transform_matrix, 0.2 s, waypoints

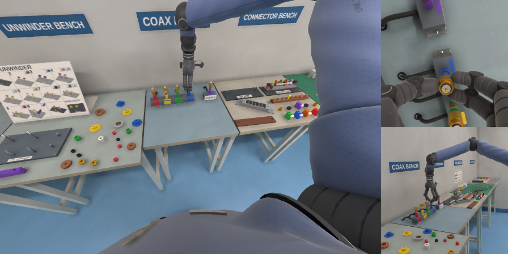R 839 -138 102, -1 0 -100, -95 30 1, 14, tips 0 -19 158, 15 19 160, -15 16 160. Base. Camera 134 -19 561, 63 -11 -77, -18 -98 0
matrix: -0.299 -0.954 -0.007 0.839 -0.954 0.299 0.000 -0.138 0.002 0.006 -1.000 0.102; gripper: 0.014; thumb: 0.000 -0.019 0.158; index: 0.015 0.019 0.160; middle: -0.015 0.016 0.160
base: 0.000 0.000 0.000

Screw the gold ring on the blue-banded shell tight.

matrix: -0.681 -0.733 0.001 0.836 -0.733 0.681 0.000 -0.137 -0.001 -0.001 -1.000 0.103; gripper: 0.000; thumb: 0.000 -0.004 0.149; index: 0.015 0.006 0.153; middle: -0.015 0.004 0.153
